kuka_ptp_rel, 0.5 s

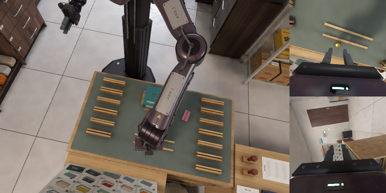R joints -62 34 -14 121 13 26 -76, 288 -160 158, 90 41 -14, -15 0 -99, 26. L joints 64 66 -88 56 -66 3 -57, 452 561 87, 0 0 -100, -66 75 0, 34. Torso joints 906. Base. Camera 604 609 988, -34 -22 -91, -65 76 6

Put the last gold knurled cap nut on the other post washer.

L: PTP_REL {A1 -3.26, A2 -3.56, A3 -0.74, A4 -5.28, A5 3.78, A6 1.61, A7 -1.18}
